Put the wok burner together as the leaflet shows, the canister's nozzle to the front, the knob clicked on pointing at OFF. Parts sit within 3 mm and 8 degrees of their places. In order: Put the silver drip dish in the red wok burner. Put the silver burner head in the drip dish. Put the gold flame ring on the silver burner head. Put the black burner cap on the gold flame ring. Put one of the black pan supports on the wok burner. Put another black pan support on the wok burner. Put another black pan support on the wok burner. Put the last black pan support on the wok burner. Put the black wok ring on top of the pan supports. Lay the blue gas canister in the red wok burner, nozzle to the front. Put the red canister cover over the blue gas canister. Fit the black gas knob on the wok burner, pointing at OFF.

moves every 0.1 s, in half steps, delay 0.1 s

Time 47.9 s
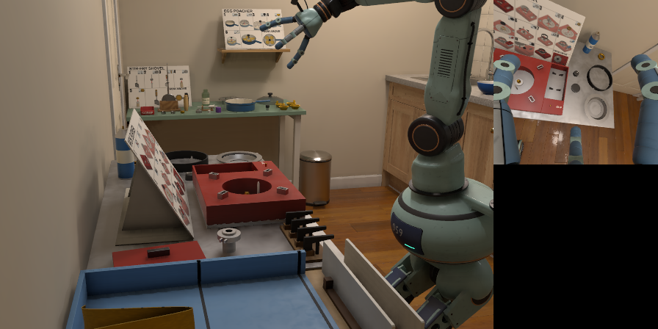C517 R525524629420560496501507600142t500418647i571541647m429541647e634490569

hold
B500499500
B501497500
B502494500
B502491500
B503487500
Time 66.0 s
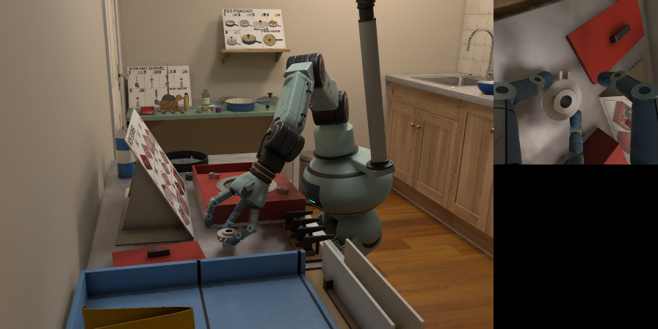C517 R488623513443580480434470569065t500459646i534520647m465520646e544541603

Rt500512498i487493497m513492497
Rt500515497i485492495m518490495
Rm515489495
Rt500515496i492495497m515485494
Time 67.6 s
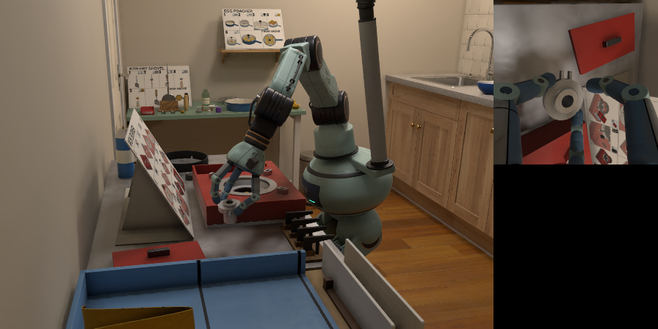C517 R490606519457587477414469542050t500463647i520512644m468521647e542530611

R512472557515440482500t500507498i504502501m506490498
R512478563511440484500m505491498
R514488569510440484500t500506499i504502501
R515494573507438483500t500508499i501500501m507490498
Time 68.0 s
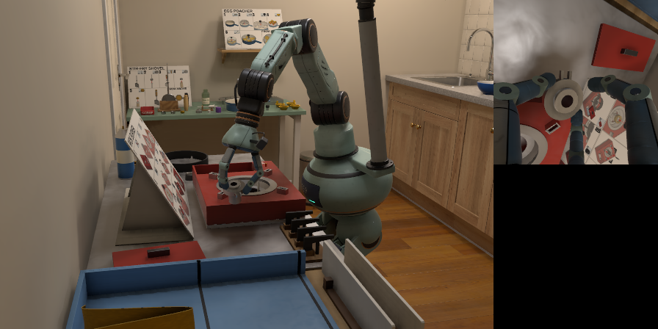C517 R493600531479594472403477497052t500463647i523513644m467521647e539518623

R514498575503438484500t500510498i497499499m510488497
R515500577498438486500i496498498m511488496
R517500577495438485500i497499499m510489497
R517500579491436486500t500509498i501500501m508490498
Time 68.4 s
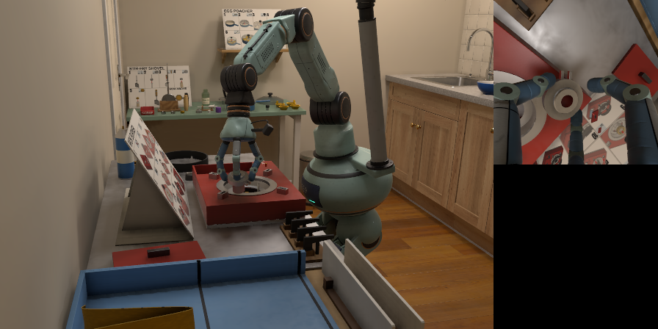C517 R496600546499595469411485458051t500463647i522513644m467520647e537510636

R517500577487438487500t500508498i503501501m507490498
R515500577486440488500t500507498i503502501m506491498
R514504575482440489500t500506499i503502501m506492498
R516506575477440488500
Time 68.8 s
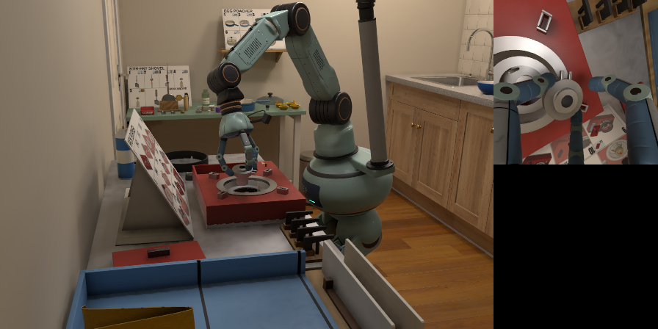C517 R501600564526590465442486420053t500463647i524514645m466520647e535506645

R514514569475444489500t500507498i501500500m507491498
R510526558474450492500t500508498i499499500m508491498
R508534537481464494500
R506536517491482497500t500508498i498499499m509490497
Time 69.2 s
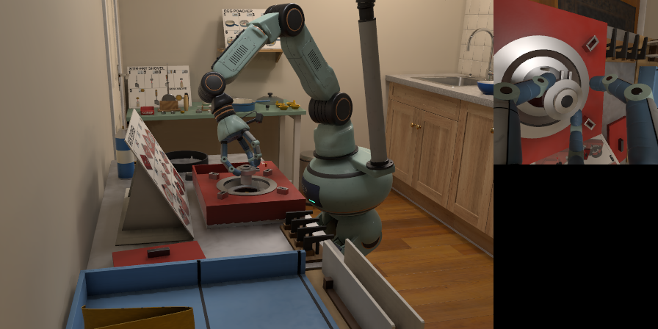C517 R504604578546581463476472407054t500463647i524514645m466520647e530506650

R501528504
Rm508491497
Ri500501500
R500500500
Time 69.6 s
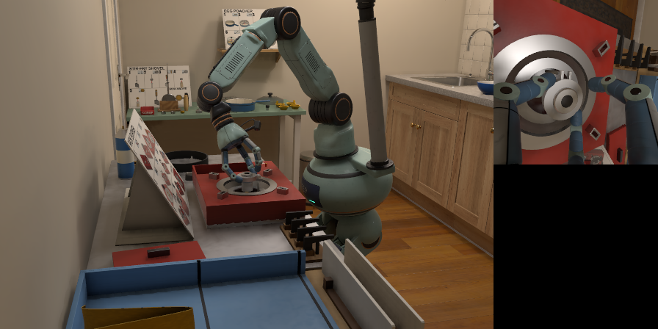C517 R505609579548580464480470407052t500463647i523513644m467520647e527508649

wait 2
Rt500509498i500499500m509490497
R501502502i499499500
R501504504503500501500
R499508504503500503500
R501510502
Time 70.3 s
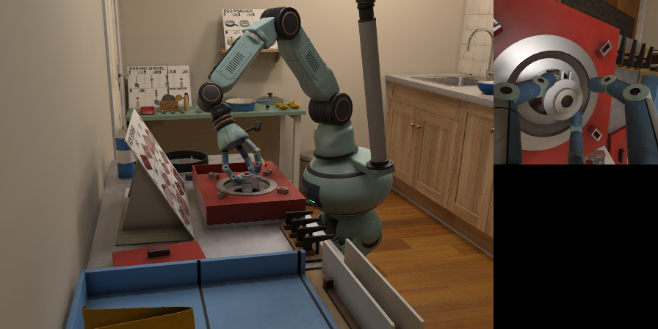C517 R505609580547581465480471406052t500463647i522513644m467520647e527508649

R501510502t500508498i501501500m508491497
R500510500t500507498i502501501m507491498
R500510500
R500510500t500508498i501500500m508491498
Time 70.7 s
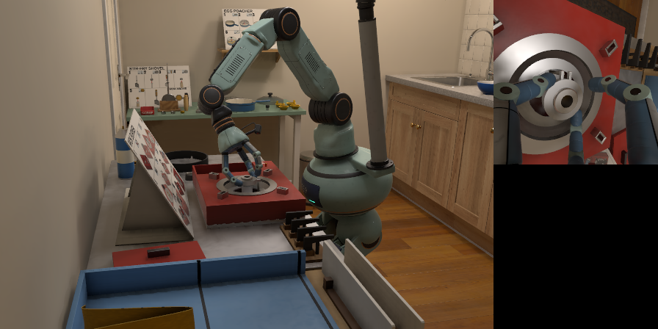C517 R505612580547581465480471406053t500463647i523514645m466520647e527509648

R500512500t500509498i499499499m509490497
R500512500
R500510500
R501510502i499499500m510489497
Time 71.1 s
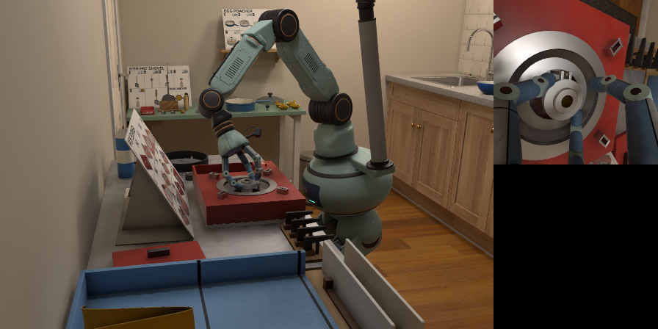C517 R505614580547581465480471406052t500463647i523513644m466520647e526510647

R501510502
Rt500509498
Rm509490497
Rt500508498i501501500m508490497
Rt500507499i502501501m507490498
Rt500505499i501501500m505493499
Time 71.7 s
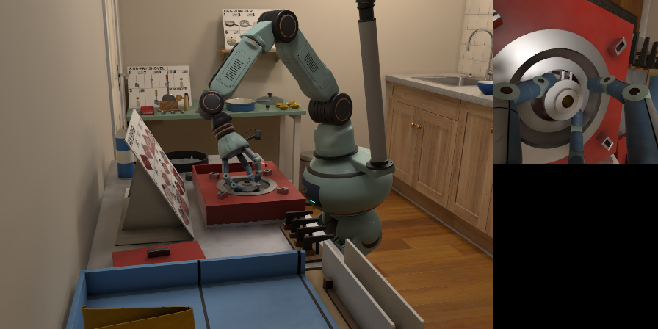C517 R505616580547581465480471406052t500463647i523513644m467521647e525511647

Rt500501500i499500500m501498500
Rt500498500i500500499m499501500
Rt500496500i502501500m497501500
Rt500493500i508504501m494502500
Rt500493500i513508502m492502500
Rt500496500i512507502m495501500
Rt500499500i509505502m500499500
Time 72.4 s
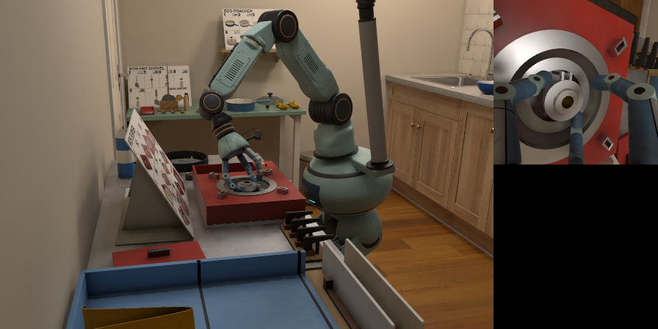C517 R505616580547581465480471406066t500456647i529517645m461523647e525511647

Ri505503501
hold
hold
R499484498t500499500i502501500
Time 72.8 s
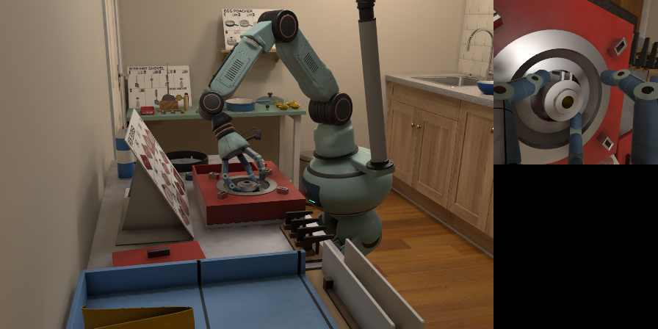C517 R505616580547581465480471406073t500455647i538522647m461523647e525511647

R496468501503500501500
R484456516507510502500
R469452533512522505500
R447466555515532508500
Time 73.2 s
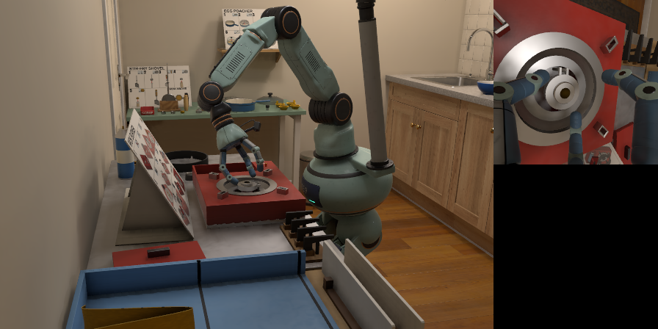C517 R502609582544583465476474407075t500454647i539523647m461523647e528508649

R429484572518540509500
R420496579520542508500
R419500581518544509500
R419500581516546510500
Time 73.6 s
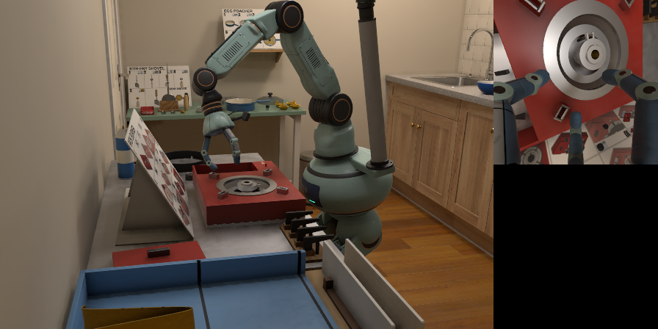C517 R486605597528590466450483415075t500454647i540523647m461523647e530503657

R419500581514546510500
R420500579510544511500
R421500580510546511500
R421500580508546510500
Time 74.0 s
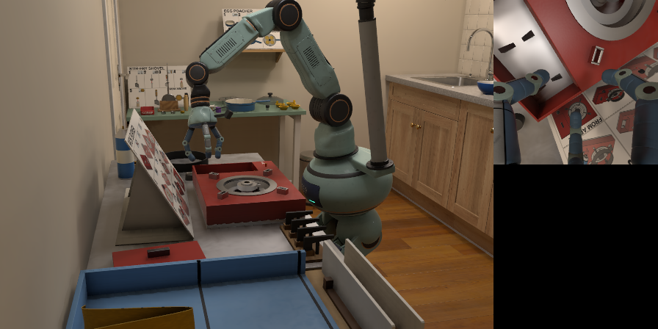C517 R468605615510594467425485435075t500454647i540523647m461523647e530502663

R419500581504548511500
R419502581502548512500
R419502581500548513500
R419502581498546513500
